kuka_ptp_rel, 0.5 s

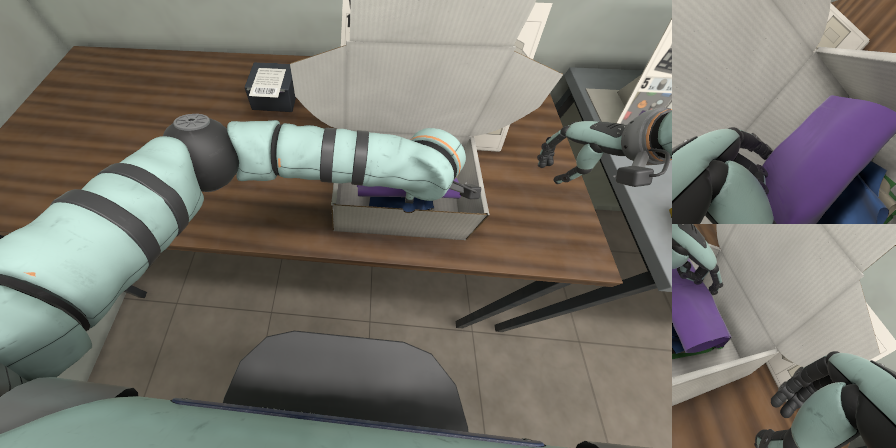R joints 55 96 -55 121 91 -50 40, 466 -318 188, 0 0 -100, 92 38 0, 22, tips 13 22 104, 18 57 105, 4 57 105. L joints 80 13 -75 89 69 -108 126, 482 -97 99, 1 0 -100, -100 0 -1, 43, tips 14 -5 97, 12 -84 100, 6 -37 53. Torso joints 241. Base. Head 6 54. Camera 130 5 568, 47 6 -88, 10 -100 -1

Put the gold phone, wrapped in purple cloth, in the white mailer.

R: GRIP(22.1)
L: PTP_REL {A1 -1.28, A2 -1.09, A3 -1.02, A4 -4.92, A5 -4.01, A6 5.41, A7 -4.12}
L: GRIP(27.9)
